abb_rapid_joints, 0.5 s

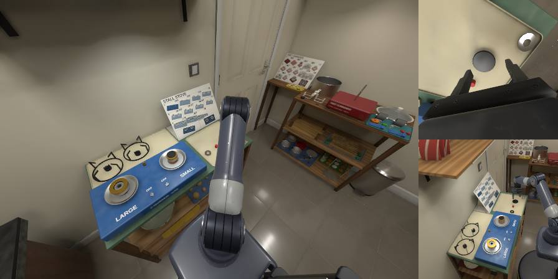R joints 49 61 52 0 67 -1, 454 -456 74, 0 1 -100, -74 -67 0, 76. Torso joints 521. Base. Camera 3 99 729, 54 -46 -71, -64 -76 0
MoveAbsJ [49.2,61.3,51.7,0.3,67.1,-1.3], vmax, fine, tool0;
g_MoveTo 76.4;
Set_torso [520.7];
Set_base [0.0,0.0,0.0];

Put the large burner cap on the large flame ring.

MoveAbsJ [51.7,66.3,43.6,0.0,70.0,0.3], vmax, fine, tool0;
